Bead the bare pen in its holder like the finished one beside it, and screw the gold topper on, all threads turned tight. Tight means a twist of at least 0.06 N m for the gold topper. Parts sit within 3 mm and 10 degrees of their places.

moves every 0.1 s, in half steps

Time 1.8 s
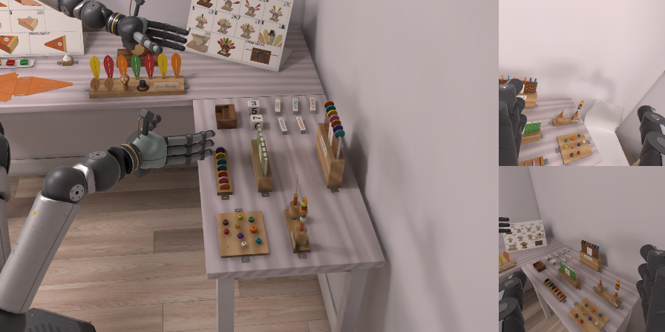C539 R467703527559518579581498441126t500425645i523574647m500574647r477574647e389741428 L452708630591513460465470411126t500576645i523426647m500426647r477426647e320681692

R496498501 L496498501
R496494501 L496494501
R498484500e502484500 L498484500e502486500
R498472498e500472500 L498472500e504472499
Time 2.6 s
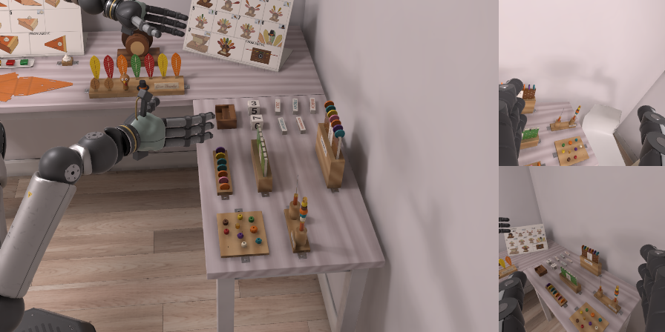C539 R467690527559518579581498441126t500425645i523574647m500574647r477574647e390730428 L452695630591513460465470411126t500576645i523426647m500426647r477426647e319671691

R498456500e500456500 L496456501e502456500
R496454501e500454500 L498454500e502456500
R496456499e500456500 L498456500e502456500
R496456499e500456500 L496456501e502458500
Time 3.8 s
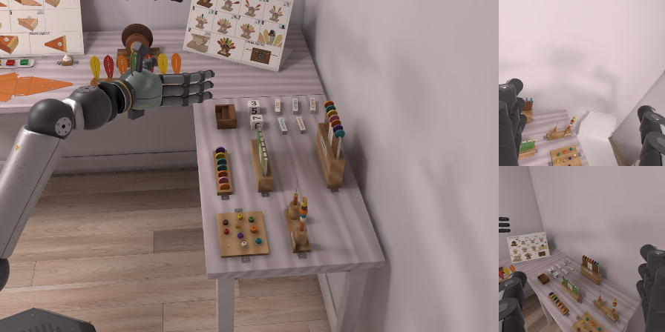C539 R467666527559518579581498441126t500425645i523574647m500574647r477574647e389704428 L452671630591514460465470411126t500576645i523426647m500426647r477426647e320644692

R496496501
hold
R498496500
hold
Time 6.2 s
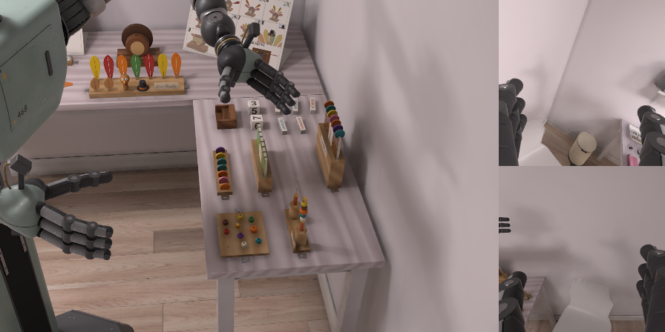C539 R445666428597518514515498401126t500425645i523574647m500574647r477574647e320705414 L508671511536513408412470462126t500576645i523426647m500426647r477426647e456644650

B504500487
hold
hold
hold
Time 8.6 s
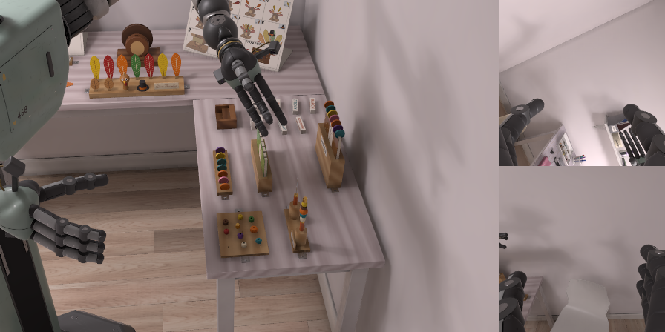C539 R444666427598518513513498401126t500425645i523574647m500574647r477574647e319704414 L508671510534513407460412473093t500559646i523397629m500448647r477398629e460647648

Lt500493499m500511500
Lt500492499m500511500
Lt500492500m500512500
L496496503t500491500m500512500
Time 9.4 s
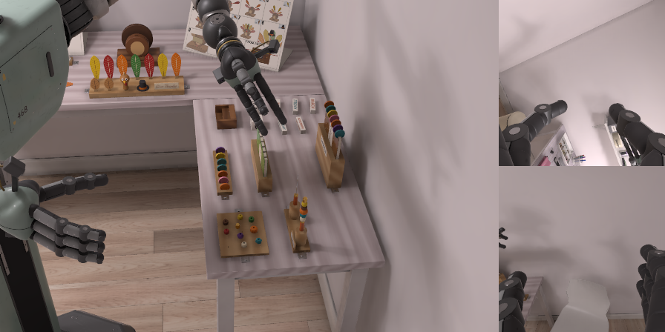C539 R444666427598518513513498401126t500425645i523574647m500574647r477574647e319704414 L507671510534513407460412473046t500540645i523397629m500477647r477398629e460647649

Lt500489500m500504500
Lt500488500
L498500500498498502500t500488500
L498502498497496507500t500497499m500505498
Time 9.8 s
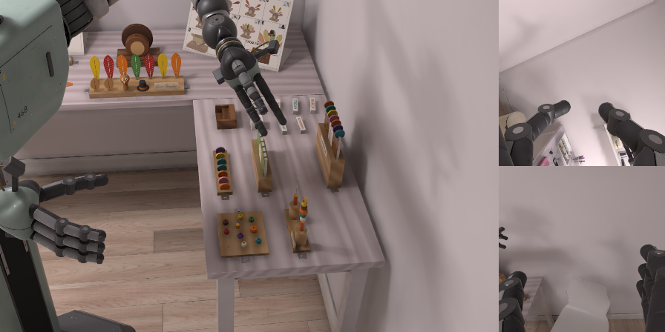C539 R444666427598518513513498401126t500425645i523574647m500574647r477574647e319704414 L507671510535513407462412473031t500527645i523397629m500479647r477398629e460647649

L499504494494494511500t500489497i500502502m500519493r500502502
L500506490488492514500t500497500i500501500m500499500r500500499e514518489
L500510488485490519500t500498500m500499501e518528488
L500512488484486525500t500499501i500498498m500490503e519532484
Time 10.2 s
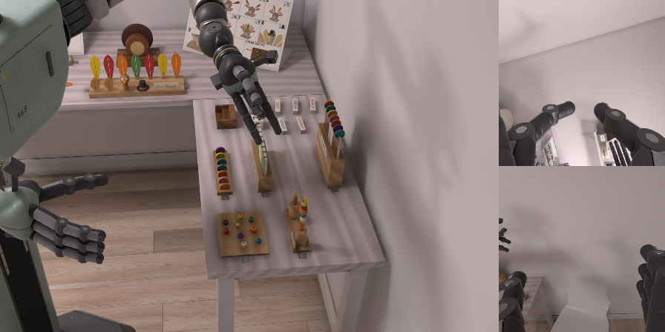C539 R444666427598518513513498401126t500425645i523574647m500574647r477574647e318704414 L508673507540510409475406479022t500524644i523401632m500484646r477401632e463651647

L502512487481484528500i500498498e519534484
L502514487478482533500r500498498e521542482
L502516489474480537500e521546480
L503520493471478540500r500498498e519552482
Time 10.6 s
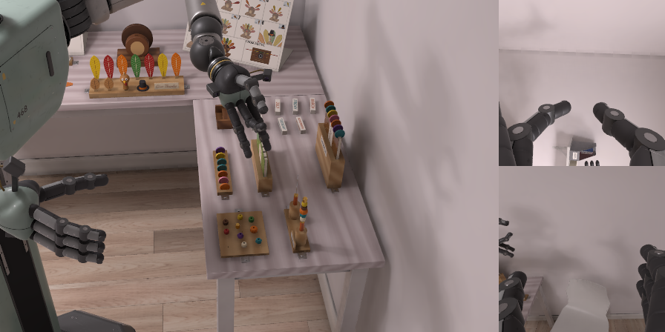C539 R444666427598518513513498401126t500425645i523574647m500574647r477574647e318704414 L509676504550506414503400494025t500522645i523402633m500480646r477402633e467659643

L506522499469476542500i500497498r500495496e517556481
L507524505468474545500e515564485
L508528511464472545500i500496496e513564481
L507532515464470545500e508568480
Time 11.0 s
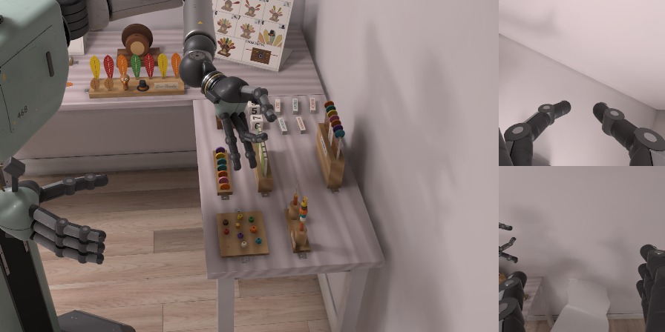C539 R444666427598518513513498401126t500425645i523574647m500574647r477574647e318705414 L512682505564505424534409523025t500522645i523399631m500480646r477399631e470672640

L508530521464470545500e503566485
L509536529464470545500e498568488
L508538533465470543500e493566493
L507538537467468541500e492562489
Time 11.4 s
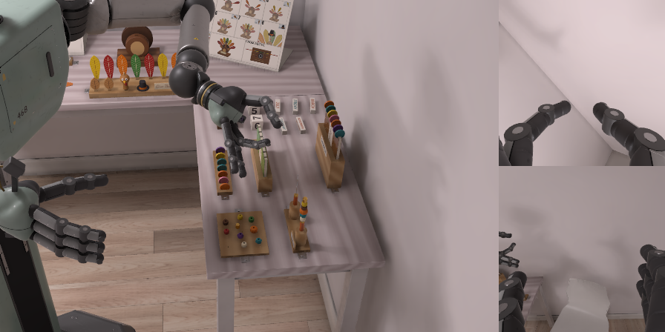C539 R444666427598518513513498401126t500425645i523574647m500574647r477574647e319704414 L514690511577510438552434554025t500522645i523398629m500480646r477398630e469686638

L505540540471468538500e488560492
L503540540472470536500e486556492
L503536538475472529500e487546494
L500532535479476526500e487538496
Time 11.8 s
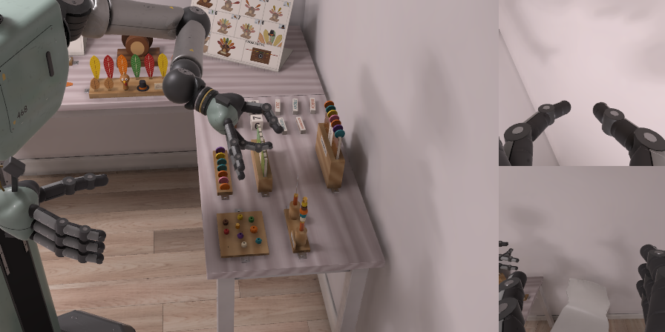C539 R444666427598518513513498401126t500425645i523574647m500574647r477574647e318704414 L516700520586520452552461576025t500522645i523398629m500480646r477398630e466698637

L500528531482480522500e487532498
L499522527487482517500e489526498
L498518521490486512500e491520498
L498508513
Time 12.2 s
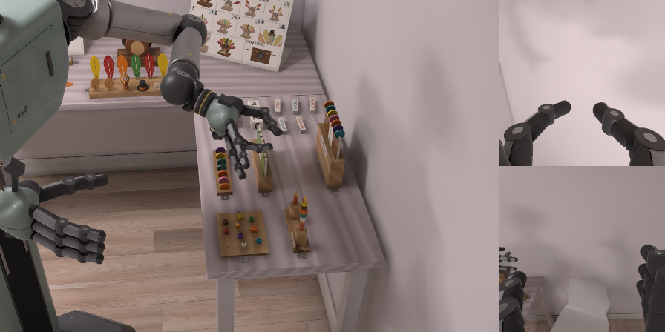C539 R444666427598518513513498401126t500425645i523574647m500574647r477574647e318704414 L516704524588526460546475585025t500522645i523398629m500480646r477398630e464704637

L497502507498498502500
hold
hold
hold
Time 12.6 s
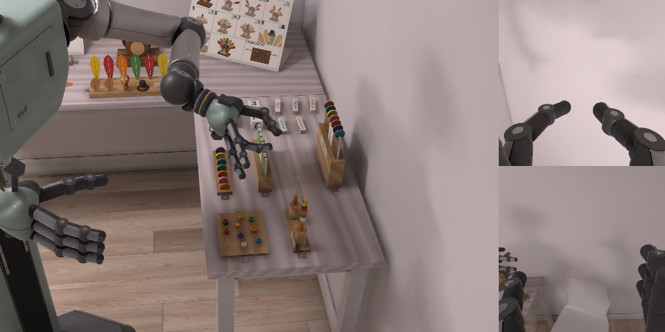C539 R444666427598518513513498401126t500425645i523574647m500574647r477574647e318704414 L516705525588527460546475585025t500522645i523398629m500480646r477398630e463706637

hold
L500498502496498501500
L502494500485494505500
L506490497470486514500
L512490498453478523500
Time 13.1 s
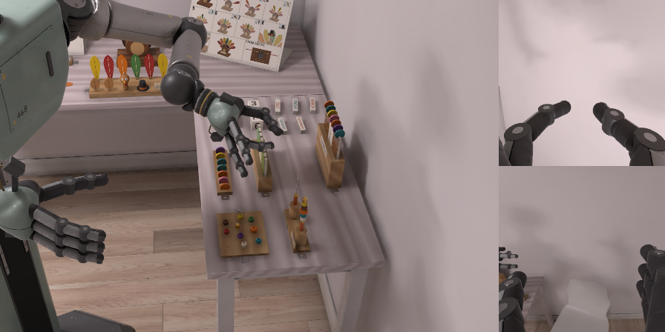C539 R444666427598518513513498401126t500425645i523574647m500574647r477574647e318704414 L517703524588526462543488590025t500522645i523398629m500480646r477398630e463707635

L517492503438472530500
L523498512426464538500
L527512525416454548500
L528532540412446553500
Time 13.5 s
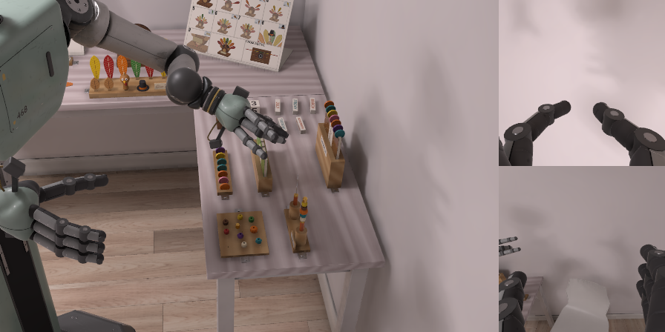C539 R444666427598518513513498401126t500425645i523574647m500574647r477574647e318704414 L522704526589534469513546588025t500522645i523398629m500480646r477398630e457723624

L526556554407438558500
L518582566406432562500
L508606574409428566500
L494616574418428564500
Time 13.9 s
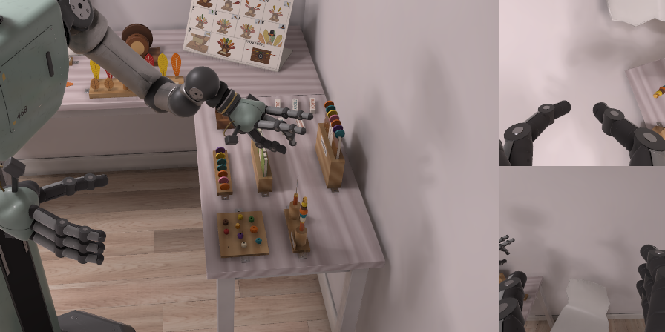C539 R444666427598518513513498401126t500425645i523574647m500574647r477574647e318704414 L526722539580557479450581530025t500522645i523398629m500479646r477398630e443740612

L480618567430432558500
L471616562441434554500
L467602551454442545500
L471578540466456535500
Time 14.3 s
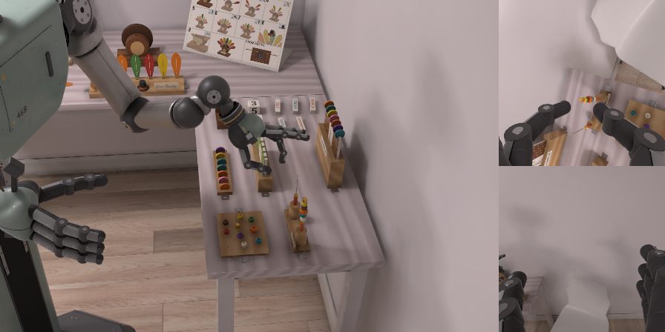C539 R444666427598518513513498401126t500425645i523574647m500574647r477574647e319704414 L520747552562577482423554466025t500522645i523398629m500479646r477398630e428750604

L478550524480472522500e466514484
L488520512492488510500e487506496
Le500500502
hold
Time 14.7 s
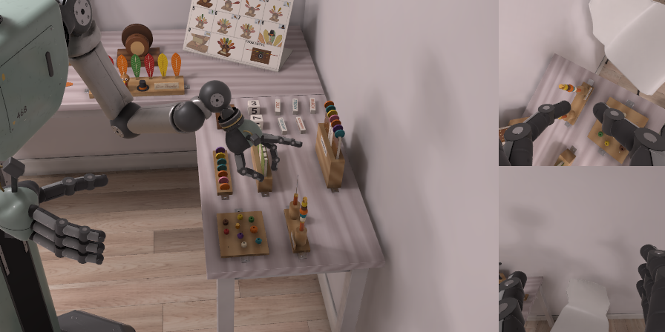C539 R444666427598518513513498401126t500425645i523574647m500574647r477574647e319704414 L517754555556581481423541451025t500522645i523398629m500479646r477398630e424752602

hold
hold
Le495502495
Le483508487
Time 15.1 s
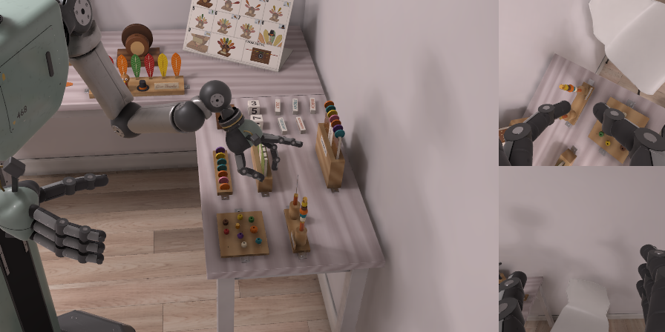C539 R444666427598518513513498401126t500425645i523574647m500574647r477574647e319704414 L517754555556581481423542451025t500522645i523398629m500479646r477398630e423752602

Le474510482
Le474508479
Le474508479
Le478508480
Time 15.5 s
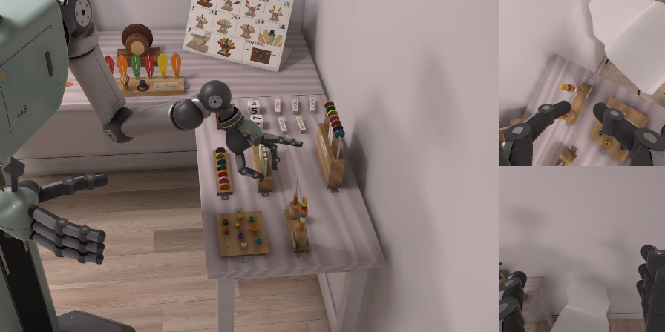C539 R444666427598518513513498401126t500425645i523574647m500574647r477574647e319704414 L517754555556581481423542451025t500522645i523398629m500479646r477398630e418754599

Le480506479
Le480504479
L498500502e482504479
L491512508498498502500e481504485
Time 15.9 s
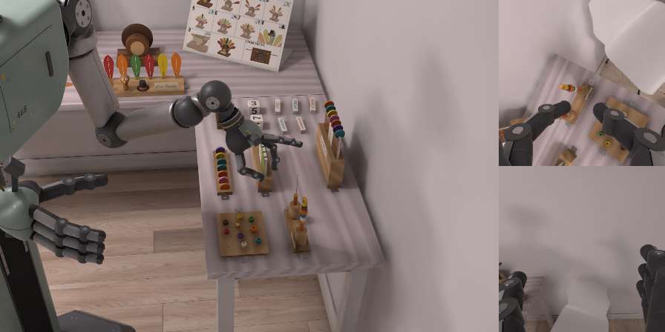C539 R444666427598518513513498401126t500425645i523574647m500574647r477574647e319704414 L517754555556581481423542451025t500522645i523398629m500479646r477398630e414755594

L480530512499496506500e474506491
L468548516498496513500e464508494
L459562520497496515500e456506492
L455570523497494517500e451506489
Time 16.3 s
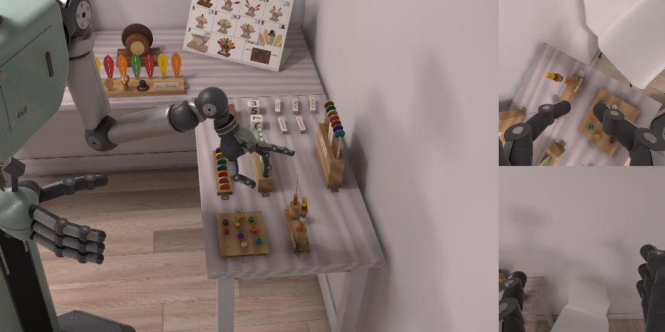C539 R444666427598518513513498401126t500425645i523574647m500574647r477574647e319704414 L512762557551584482422536449025t500522645i523398629m500479646r477398630e406756593

L453578523498494521500
L457582520498494523500
L464586515496494523500
L476590511498494523500
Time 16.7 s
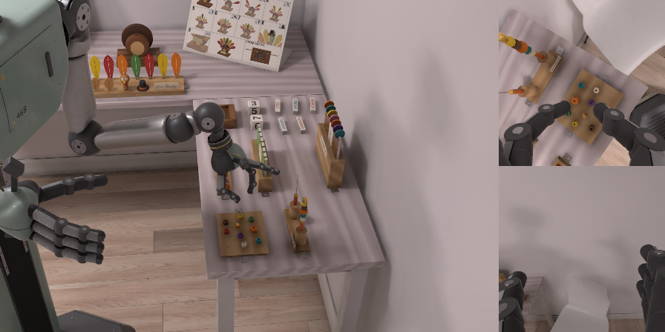C539 R444666427598518513513498401126t500425645i523574647m500574647r477574647e319704414 L502781562536591482419521444025t500522645i523398629m500479646r477398630e397757587

L485592505498494521500
L496584501499494516500
L501576494498496513500
L505556495498496511500
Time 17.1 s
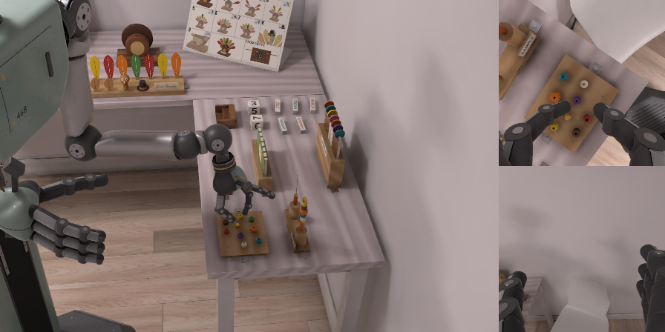C539 R444666427598518513513498401126t500425645i523574647m500574647r477574647e319704414 L501801561524595482420509441025t500522645i523398629m500479646r477398630e397756582

L506536497
L502518500501498504500
hold
hold
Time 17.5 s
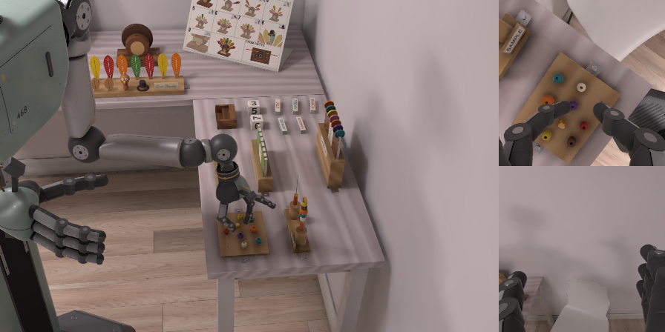C539 R444666427598518513513498401126t500425645i523574647m500574647r477574647e319704414 L501806560521596482420506440025t500522645i523398629m500479646r477398630e399756580

hold
L500498502
hold
hold
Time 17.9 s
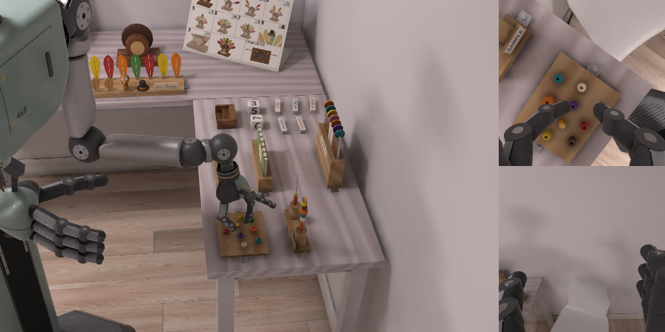C539 R444666427598518513513498401126t500425645i523574647m500574647r477574647e319704414 L502806560521596482420506440025t500522645i523398629m500479646r477398630e400756580

Le497500507
L500508502
L502524502e501500506
L505536495e507500503
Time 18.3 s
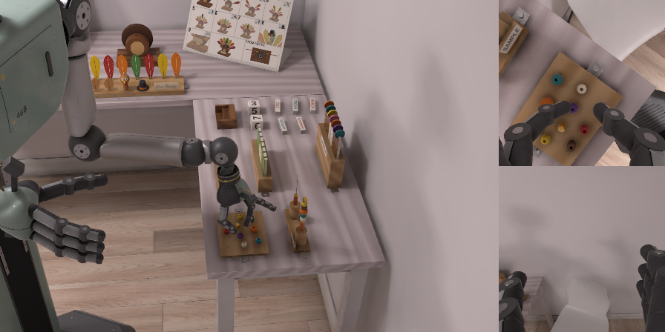C539 R444666427598518513513498401126t500425645i523574647m500574647r477574647e319704414 L502809560521596482420506440025t500522645i523398629m500479646r477398630e400756582

L509544494e509500502
L509544494e510500500
L507538497500500498500e508500500
L506530497e508498500
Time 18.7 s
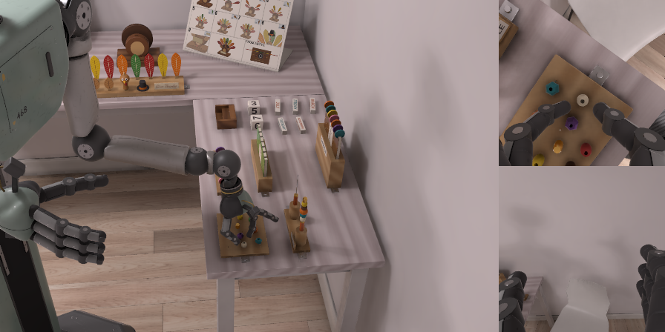C539 R444666427598518513513498401126t500425645i523574647m500574647r477574647e319704414 L504818558521596482420506440025t500522645i523398629m500479646r477398630e402756582

L504524497e508498500
L502518498t500497500m500503500e508500500
L502510500t500495500m500504500e506500501
L500504502m500504500e504500499
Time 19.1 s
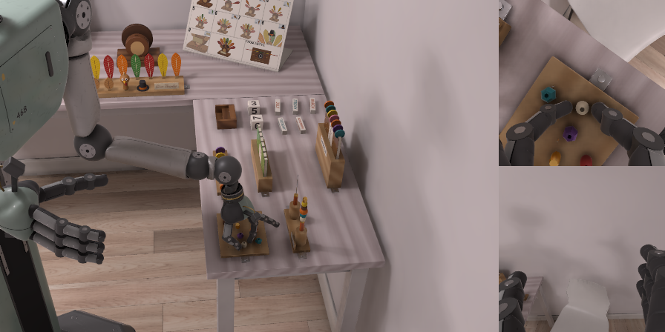C539 R444666427598518513513498401126t500425645i523574647m500574647r477574647e319704414 L505822558522596482420506440020t500519645i523398629m500482646r477398630e403756582

L498502502t500495500m500504500e502500500
L498502502t500495500m500504500e502500500
Lm500504500e502500502
Lt500495500m500505500
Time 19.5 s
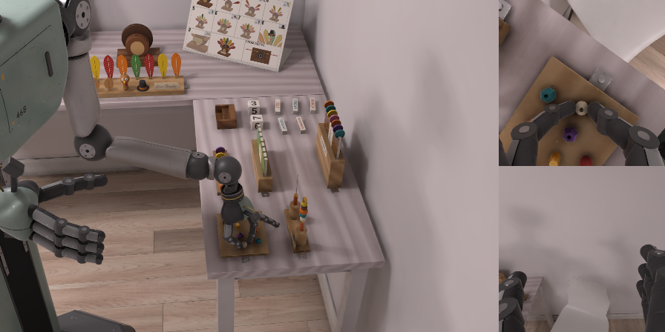C539 R444666427598518513513498401126t500425645i523574647m500574647r477574647e319704414 L505822557522596482420506440012t500515645i523398629m500486647r477398630e403755582

Lt500498500m500500501
Lt500497499i500501501m500504498
L498494502t500495498i500504504m500508496r500503503
L498476502i500506505r500506505
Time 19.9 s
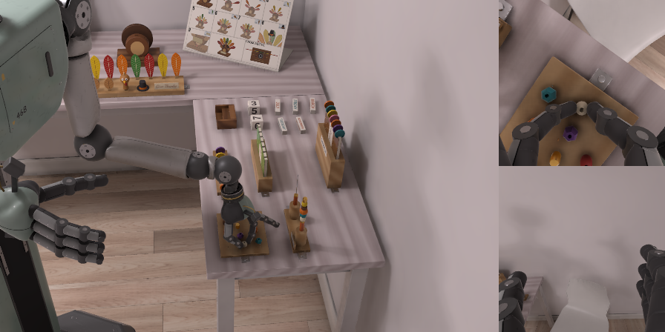C539 R444666427598518513513498401126t500425645i523574647m500574647r477574647e319704414 L505821558521596482420506440009t500514645i523399631m500487646r477400631e403756582

L501460506498498500500i500506505m500507498r500507506
L507456513498496500500t500497499i500506505m500504499
L517454525500490500500i500506505r500502502
L530448543500482500500i500504503
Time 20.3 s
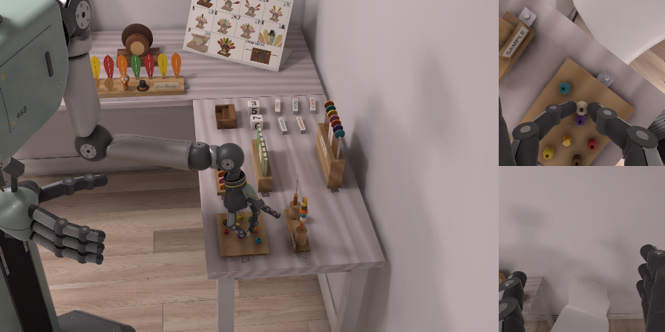C539 R444666427598518513513498401126t500425645i523574647m500574647r477574647e319704414 L508811561523596482424506435010t500514645i523406637m500487646r477406636e404755582

L541442557500474500500i500499499r500499499
L546438563500472500500
L553434563500470500500
L556434559500470500500
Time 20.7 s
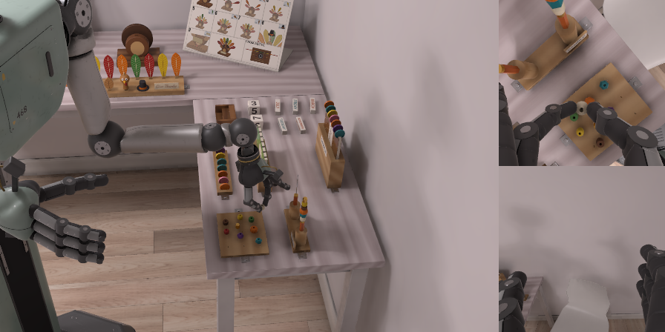C539 R444666427598518513513498401126t500425645i523574647m500574647r477574647e319704414 L518798574526596487439506421010t500514645i523408638m500487646r477407637e412755584

L559434554500470500500
L565434551500470500500
L566436547502472500500
L562442539502474500500
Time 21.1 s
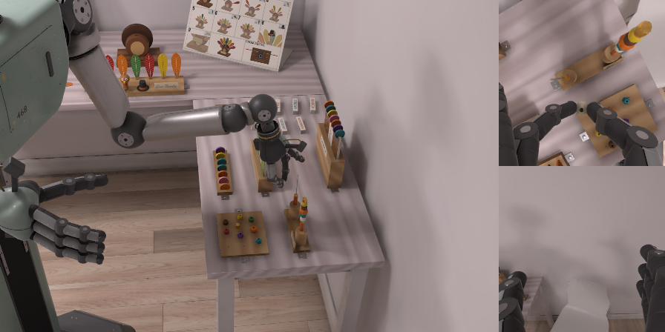C539 R444666427598518513513498401126t500425645i523574647m500574647r477574647e319704414 L532784584528596493458506410010t500514645i523408638m500487646r477407637e426751590

L553450533500478500500
L539462523500484500500
L521478514500490500500
hold
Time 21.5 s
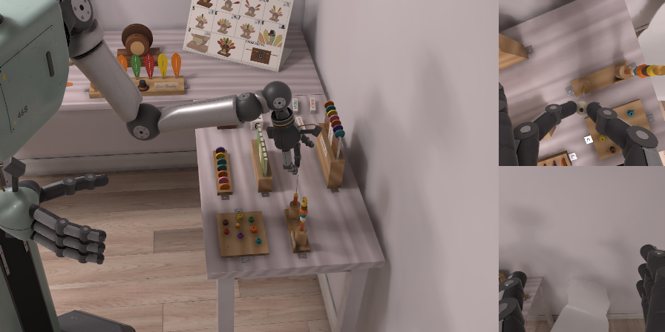C539 R444666427598518513513498401126t500425645i523574647m500574647r477574647e318704414 L540777589528596496468506405010t500514645i523408638m500487646r477407637e436746593

hold
hold
hold
hold
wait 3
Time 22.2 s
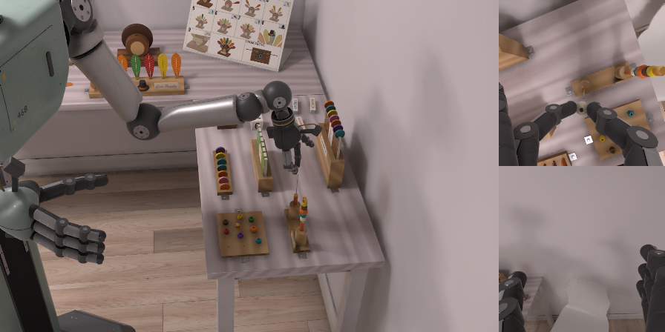C539 R444666427598518513513498401126t500425645i523574647m500574647r477574647e318704414 L540777589528596496468506405010t500514645i523408638m500487646r477407637e436746593

L506504497
L513508495
L509512496
L502516500
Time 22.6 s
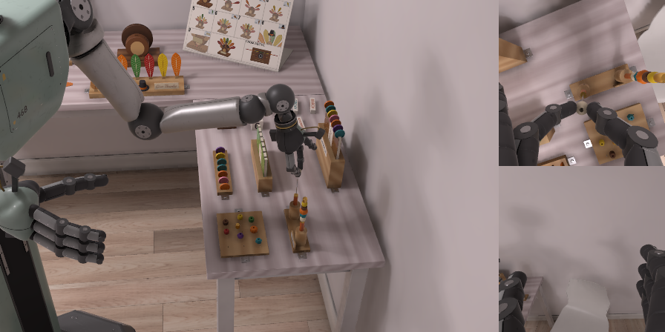C539 R444666427598518513513498401126t500425645i523574647m500574647r477574647e318704414 L542779587528596496468506405010t500514645i523408638m500487646r477407637e437746593

L498520502
L498526502
L498538502
L498550502
